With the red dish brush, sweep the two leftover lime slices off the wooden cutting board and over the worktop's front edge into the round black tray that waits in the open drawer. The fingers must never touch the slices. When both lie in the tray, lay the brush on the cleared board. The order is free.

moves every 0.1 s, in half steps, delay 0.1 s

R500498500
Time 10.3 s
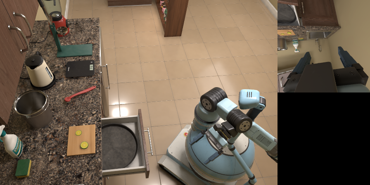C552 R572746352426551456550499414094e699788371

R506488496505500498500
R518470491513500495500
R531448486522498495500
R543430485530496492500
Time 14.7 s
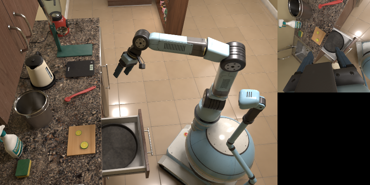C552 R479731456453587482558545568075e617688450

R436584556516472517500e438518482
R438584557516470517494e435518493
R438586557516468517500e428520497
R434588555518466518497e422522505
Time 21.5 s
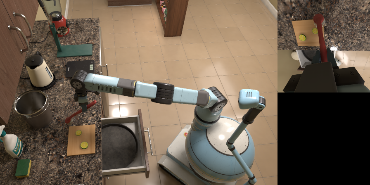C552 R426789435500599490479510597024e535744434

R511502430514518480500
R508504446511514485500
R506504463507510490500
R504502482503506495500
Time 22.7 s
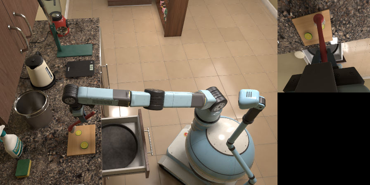C552 R427790422512599498492503600024e527758436

R501498498
hold
R501508498498500499500
R501528498496504498500
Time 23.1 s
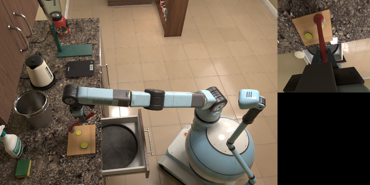C552 R427791422512599498492503600024e527758436

R505538498
R516528499499502497500e522486462
R528510502502502496500
R538498505501500494500
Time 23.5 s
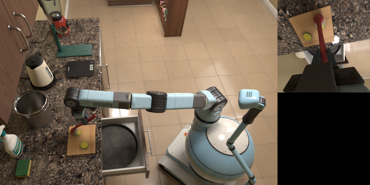C552 R429798422514599496494505600024e530756431

R550490506502500490500
R557488507502500487500
R573486506502500487500
R591490510502500492500
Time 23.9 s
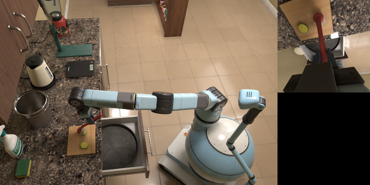C552 R440796423521598496495505600024e537749425

R608490511503500495500e594424447
R613494514e600426452
R583484493e577446468
R530460459e531480486
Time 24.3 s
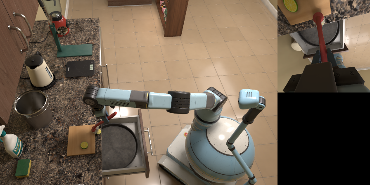C552 R463795425524597497495504600024e559731414

R477456436500500500500e486516496
R448466433498500504500e456540504
R430482438499500506500
R420494444499500506500
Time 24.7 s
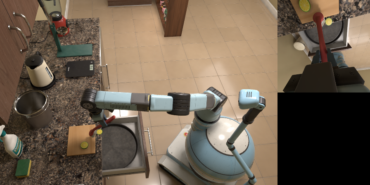C552 R456788413523597497495504600024e555734413

R419502451499500506500
R425504458497500507500
R439502465
R455502474498500504500
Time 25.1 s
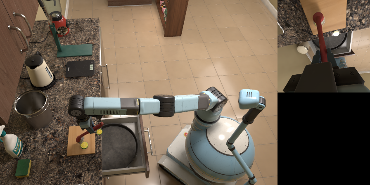C552 R439789402519598497494504600024e535754424

R475500484498500504500
hold
R499496497
hold
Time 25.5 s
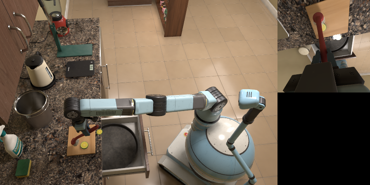C552 R436789400517598496494505600024e530759428

hold
R502518501500500496500
R508538502502498490500
R523532502503498488500
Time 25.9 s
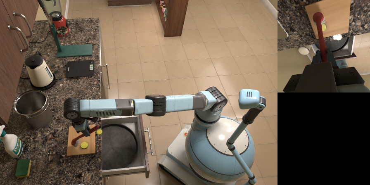C552 R436794401521598497494504600024e529761428

R543506503502500490500
R564492506502500492500e568436435
R577492510501500494500
R591490508
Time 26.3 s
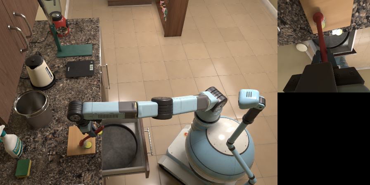C552 R446795401527596498494504600024e537754420

R602492513501500498500
R591496504501490498500e589436458
R553494492503474499500e549472472
R517498477503464499500e517498484
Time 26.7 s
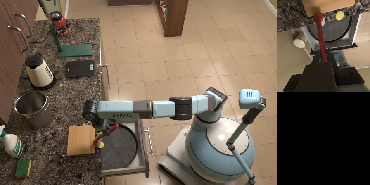C552 R465794403528596499489504599024e558737408

R502500472500460500500e501510489
R495510478500460500500
R492520494500462500500
R487522523500464500500
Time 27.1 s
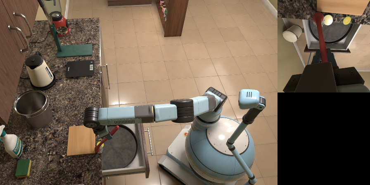C552 R465797398528596509458504591024e559738405

R487512556499470502500
R485502577499476502500
R486498582502478501500e493490519
R485498577502480501500
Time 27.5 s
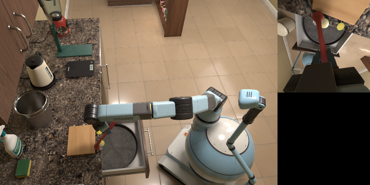C552 R462799411525596513442504581024e558736408

R486498575502482501500
R485498577500484500500
R486498575500484500500
R488498567502488501500e489496519
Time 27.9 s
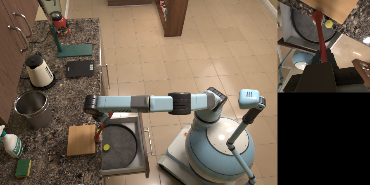C552 R459799427523596516432504573024e556734413

R494498555e491498514
R502498543500498500500e497494512
R512496539
R520496532
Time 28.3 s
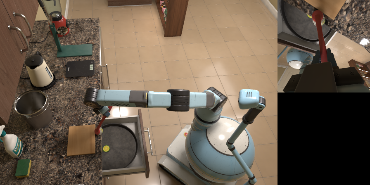C552 R458799439522596517429504570024e555732417

R525496527
R516486517499502502500
R502466501495502506500
R485466486489504515500
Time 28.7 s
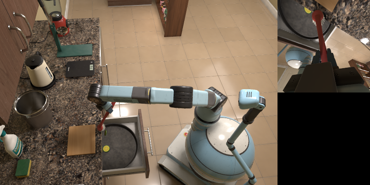C552 R462797444521596516429504571024e558728419

R476486475482508518500e511484510
R471506468479510521500e508490506
R467516462478508523500e508490506
R465516461477508525500e507490508
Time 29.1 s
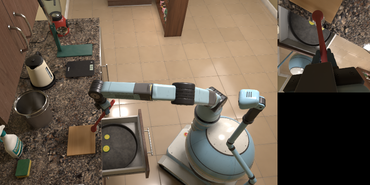C552 R456796438508600503433503574024e560724421

R463516460475508524500e506490507
R467516462478508523500
R470514466482508520500
R475510473484506515500
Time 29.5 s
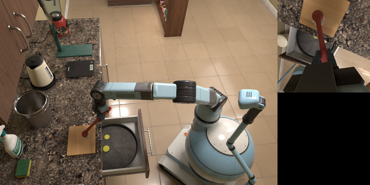C552 R448801429490598486437505577024e562722422

R483506481488504512500
R490502489494504508500
hold
hold
